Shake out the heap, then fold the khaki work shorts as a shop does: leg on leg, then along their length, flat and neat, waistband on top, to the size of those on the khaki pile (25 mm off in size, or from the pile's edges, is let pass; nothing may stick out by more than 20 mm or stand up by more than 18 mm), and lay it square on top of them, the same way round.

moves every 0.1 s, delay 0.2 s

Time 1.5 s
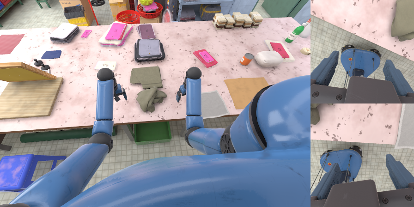C560 R547683367500600500595500531094e544648291 L437675359500600500595500531094e439636281 E481560

hold
B502499499
B506498495
B511496490
B517494485
B522492481
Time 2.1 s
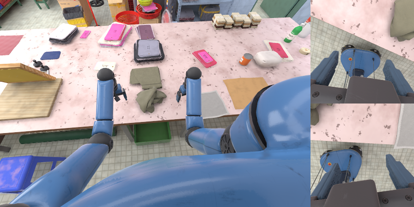C560 R547682367500600500595500531094e544648292 L437675359500600500595500531094e439636282 E481560

B526491478
B528490476
B530489474
B531489472
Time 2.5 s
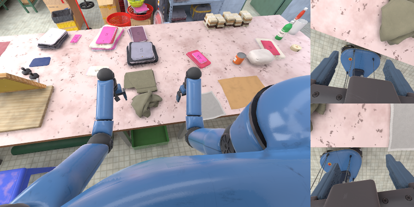C560 R547683366500600500595500531094e544648290 L437675359500600500595500531094e439636281 E481560

B531489472
B530489474
B528490476
B525491478
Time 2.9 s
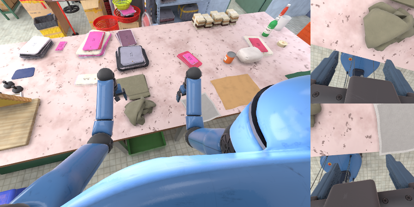C560 R547683367500600500595500531094e543648289 L437675359500600500595500531094e438636279 E481560

R500499499 B521492481
B516494486
B511497490
L500498497 B506499495
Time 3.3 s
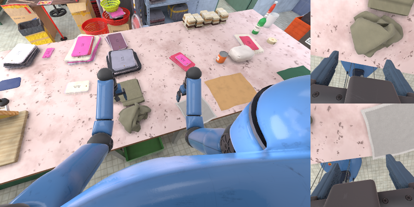C560 R547683366500600500595500531094e543648290 L437676358500600500595500531094e439636280 E481560

hold
hold
hold
hold
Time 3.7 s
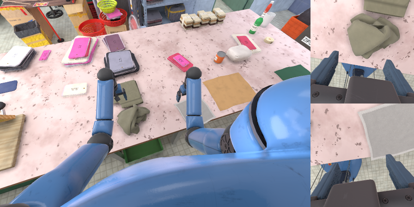C560 R547683366500600500595500531094e544648290 L437676359500600500595500531094e439636281 E481560

hold
hold
hold
hold
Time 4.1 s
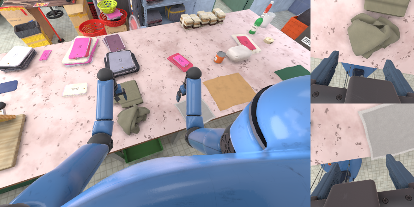C560 R547683366500600500595500531094e543648290 L437675359500600500595500531094e439636281 E481560

hold
E503501
E521507
E547516
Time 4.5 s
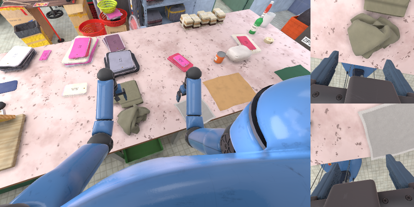C560 R547682367500600500595500531094e544648291 L437675359500600500595500531094e439636281 E481560

E568523
E570523
E550517
hold
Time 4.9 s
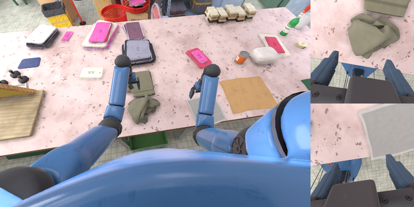C564 R577681352500600500600500508094e556647279 L468674370500600500600500508094e452635294 E495564

hold
hold
hold
hold
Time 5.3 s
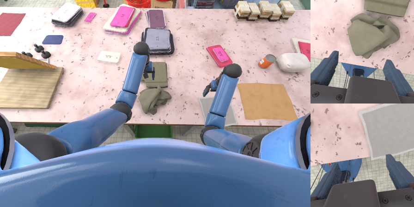C566 R587681345500600500600500499094e559647274 L480674373500600500600500499094e457634299 E500566

hold
R496502499501499500462 L501504496501500500462
R491505499501497500500 L502509492
R485509499501496500500 L503515487501500500500
R481511499502495499500 L505520483502500500500
R477514498503493499500 L506525479503500500500
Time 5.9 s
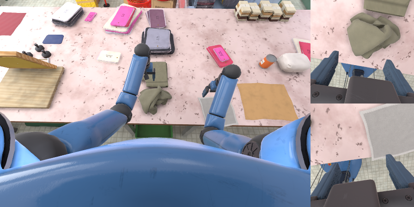C566 R584682344500600501600500502090e558647271 L481676370500600501600500499093e457637295 E500566

R474516498504492499500 L506528477504500500500
R472517498503492500500 L507529475503500500500
R472517498503492500500 L507529475503500500500
R473517498503493500500 L507529477503500500500
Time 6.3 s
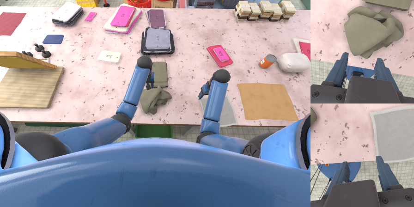C566 R574689344501600505599498512056e553649265 L484688361500600505600500499056e455643283 E500566

R473517498503493499500 L507529477503500500500
R473517498504492499500 L507529476503500499500
R473516498504492500500 L507529476503500499500
R473516498503492500500 L507529476504500500500
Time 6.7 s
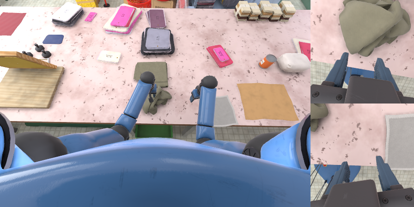C566 R562697343502600510597496524056e550650258 L487701350500600510600500499056e452648271 E500566

R474516498503492500500 L506528476504500500500
R476515498503493500500 L506526478503500500500
R479513499503494500500 L505522482502500500500
R485510499502496500500 L504517486
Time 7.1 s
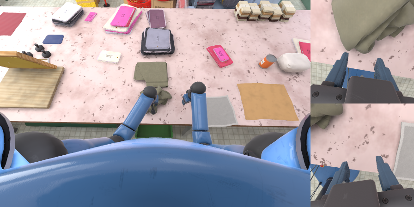C566 R550704343501599515593494535056e549651254 L490714340500599515600500499056e449650261 E500566

R490507499501497500500 L503511490501500500500
R495503500 L502506495
hold
R500499500
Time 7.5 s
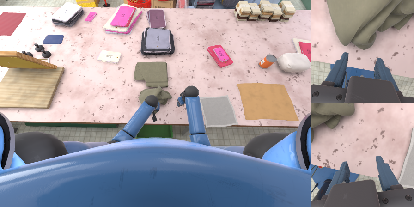C566 R544708342500599517591493541056e549651252 L491721334500598517600500499056e448650258 E500566

hold
L500500500500500500508
L500503501
L500508502
L501513503
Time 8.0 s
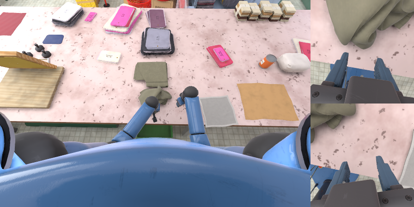C566 R544708342500598517591493541056e549651252 L492721334500598517600500499056e448650259 E500566

L501517504
L501521505
L501524506
L501526505
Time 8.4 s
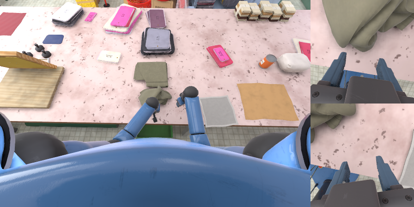C566 R544708342500598517591493540056e549651252 L492728336500598517600501499064e450650262 E500566

L501525504
L500522503
L500519503
L500514503
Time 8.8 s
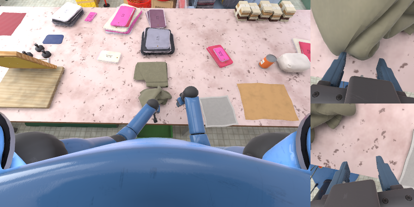C566 R544708342500598517591493540056e549651252 L492739338500599517600501499064e453648267 E500566

L500510501
hold
L500501500
hold
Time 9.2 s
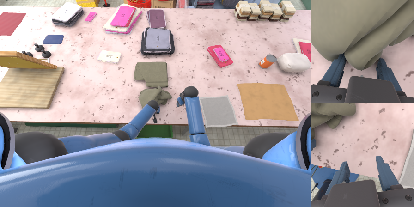C566 R544708342500598517591493540056e549651252 L492745339500598517600501499064e455647270 E500566

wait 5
L500500500500500499490
L500500500500500499490
L500500500500500500490
hold
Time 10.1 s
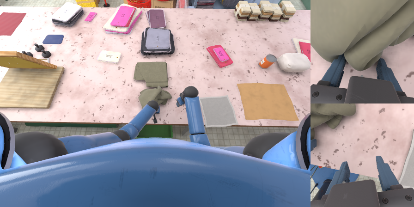C566 R544708342500598517591493540056e549651252 L492745339500598517600500499064e455647270 E500566

hold
L500500500500500500490
L500500500500500500490
L500500500500500500490
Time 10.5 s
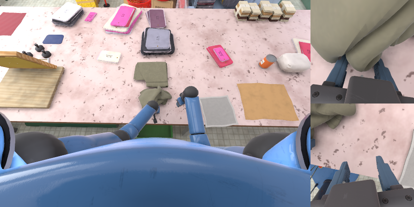C566 R544708342500598517591493540056e549651252 L492745339500598517600500499054e455647270 E500566

hold
L500500500500500500490
L500500500500500500490
L500500500500500500490
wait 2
L500500499500500500490
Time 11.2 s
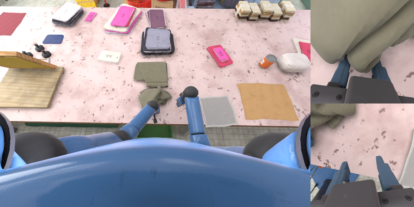C566 R544708342500598517591493540056e549651252 L492745339500598517600500499044e455647271 E500566

L500500499500500500490
L500500500500500500490
L500500500500500500490
L500500500500500500490
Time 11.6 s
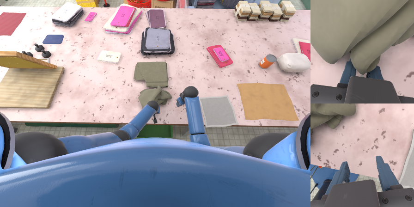C566 R544708342500598517591493540056e549651252 L492745339500598517600500499019e455647270 E500566

L500500500500500500492
L500500500500500500495
L500500500500500500495
hold
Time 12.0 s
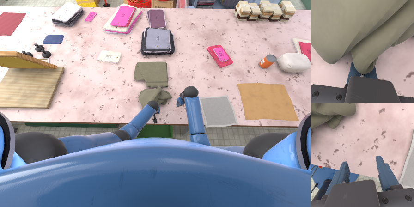C566 R544708342500598517591493540056e549651252 L492745339500598518600500499009e455647270 E500566

hold
L499494499500502500500
L499488498500503500500
L498480497500504501500
L496473497500506501500
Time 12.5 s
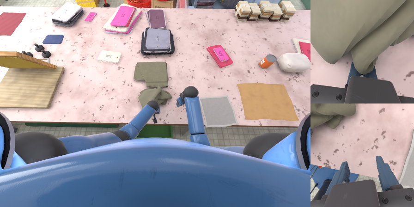C566 R544708342500599517591493540056e549651252 L492743339500598518600500497008e454648268 E500566

L494469497500507501500
L493469496500508502500
L491471496500510502500
L490473497501511503500
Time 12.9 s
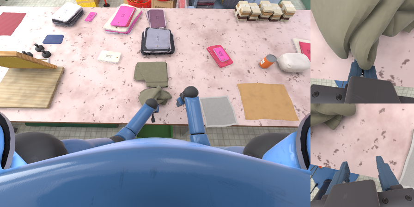C566 R544708342500598517591493540056e549651252 L490731337501598518599502488008e449650261 E500566

L489476498501512503500
L487477498501513503500
L484478499502513503500
L483479498502513503500
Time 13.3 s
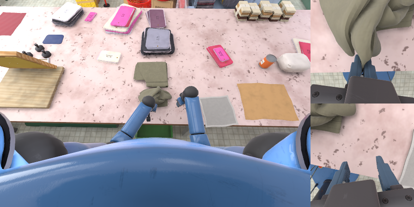C566 R544708342500598517591493540056e549651252 L485720336500598518595506471008e446651256 E500566

L481479498502514503500
L479481499502514504500
L477482499502513504500
L476483500502513503500
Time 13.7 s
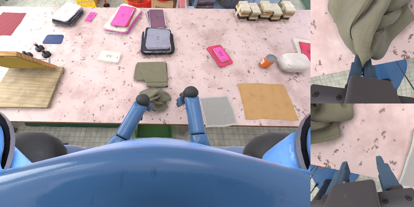C566 R544708342500598517591493540056e549651252 L477710336500598521587511452008e442651250 E500566

L474486500502513503500
L473488500502513503500
L474490500502512503500
L477492500501510503500
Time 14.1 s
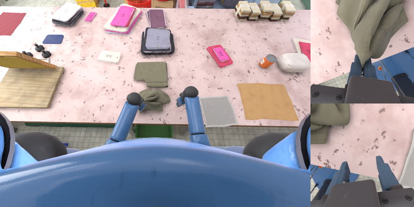C566 R544708342500598517591493540056e549651252 L466704336500597524575516436008e440651245 E500566

L482495500501508502500
R500500500 L488497501501506501500
L494499501
L498499500
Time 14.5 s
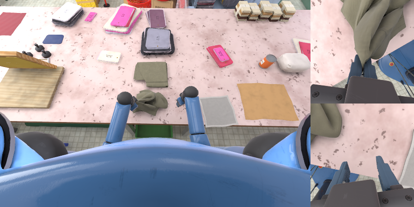C566 R544708342500598517591493540056e549651252 L457701336501597526564519426008e440651243 E500566

hold
hold
hold
hold
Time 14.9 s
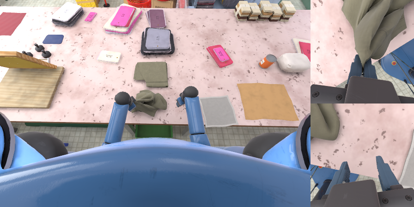C566 R544708342500599517591493540056e549651252 L456701336501597526563520425008e440651243 E500566

hold
hold
hold
hold
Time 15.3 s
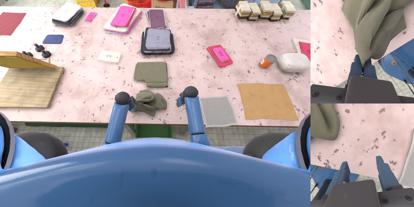C566 R544708342500598517591493540056e549651252 L456701336501597526564520425008e440651243 E500566

hold
R497500499500498500492
R494500498500495501500
R490500497500492502500
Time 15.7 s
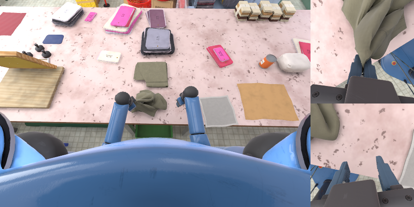C566 R543708342500598517591493541056e549651252 L456701336501597526564520425008e440651243 E500566

R487500497499490502500
R484502496499488503500
R482503495500487503500
R480503494500486503500
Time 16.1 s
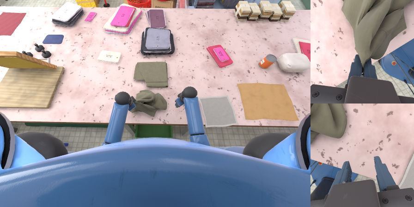C566 R539709341495599516585495552048e549651252 L456701336501597526564520425008e440651243 E500566

R479504495499486503500
R479505495499486503500
R478505495499486504500
R478506494499486504500
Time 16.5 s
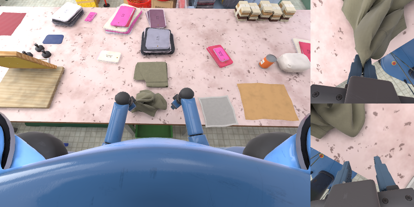C566 R530711339488598514572500569048e548651252 L456701336501597526564520425008e440651243 E500566

R478507494500486503500
R477508494500486503500
R477508494499486504500
R477510495500486504500
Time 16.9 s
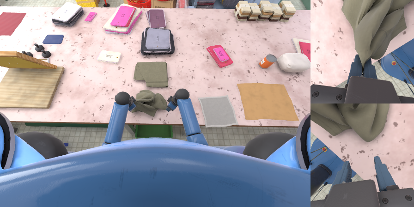C566 R520714336480598509555503583048e548651253 L456701336501597526564520425008e440651243 E500566

R476512495501486504500
R474516495501486504500
R474521496502486504500
R476522496502488505500
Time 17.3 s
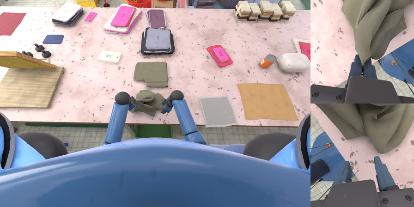C566 R509719334473596504535506593048e546651256 L456701336501597526564520425008e440651243 E500566

R479520497501490504500
R484516497501492503500
R489510498501495502500
R495505499
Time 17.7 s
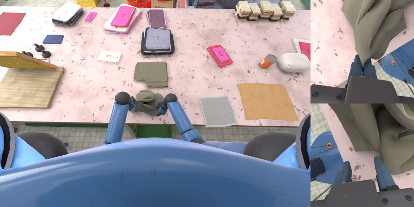C566 R499728333467594501518505598048e544650261 L456701336501597526564520425008e440651243 E500566

R498501499500499500500
R500500499
hold
hold
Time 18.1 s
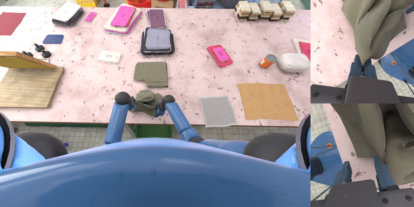C566 R496730333466594500514505599048e544650262 L456701336501597526564520425008e440651243 E500566

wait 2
R499502500
R497504500
R496507500
R495510501
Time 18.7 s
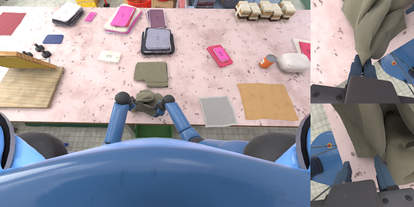C566 R496731333466594500514505599048e543650262 L456701336501597526564520425008e440651243 E500566

R494512501
R493514501
R493515500
R493514500
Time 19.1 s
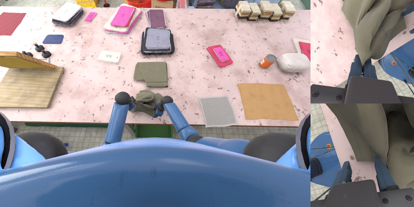C566 R494736333466594500514505599048e542649266 L456701336501597526564520425008e440651243 E500566

R494513500
R494511501
R496508500
R497505501
